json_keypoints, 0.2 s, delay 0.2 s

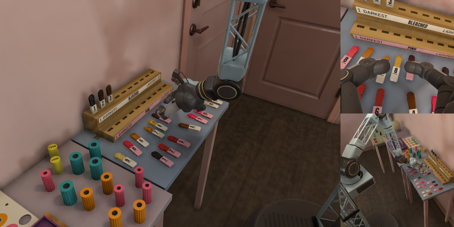R 732 -55 920, 75 -26 -61, -23 -96 13, 24, tips 0 -24 158, 30 123 158, 0 22 160, -30 125 157. Camera 582 703 1464, 13 -79 -60, -98 -19 5
{"arm": {"points": [642.1, -23.8, 994.0, 736.6, -33.8, 917.5, 726.6, -75.8, 923.0], "thumb": [0.0, -24.4, 157.8], "index": [30.3, 123.4, 157.6], "middle": [0.0, 22.5, 159.8], "ring": [-30.3, 124.5, 157.2]}}

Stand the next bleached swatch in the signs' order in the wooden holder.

{"arm": {"points": [600.1, -42.0, 991.9, 665.4, -43.8, 888.9, 657.7, -86.4, 894.0], "thumb": [0.0, -24.5, 158.0], "index": [30.3, 124.2, 156.6], "middle": [0.0, 22.5, 160.6], "ring": [-30.3, 124.5, 157.4]}}
